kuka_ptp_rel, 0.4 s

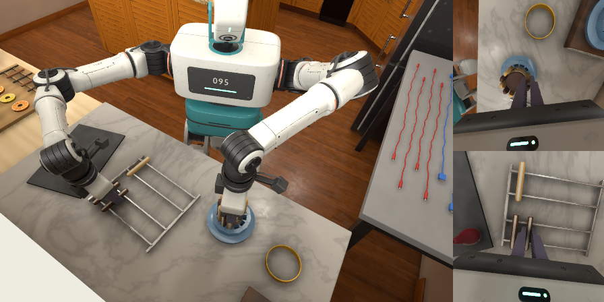R joints 94 46 -88 86 -76 100 -112, 473 -253 905, -19 10 -98, 46 89 0, 14. L joints 129 15 -126 78 -47 78 136, 508 95 990, 0 0 -100, 100 -3 0, 9. Torso joints 288. Base. Camera 812 98 1618, -63 -6 -77, -15 99 5

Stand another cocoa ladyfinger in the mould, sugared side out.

R: GRIP(9.8)
L: GRIP(16.7)
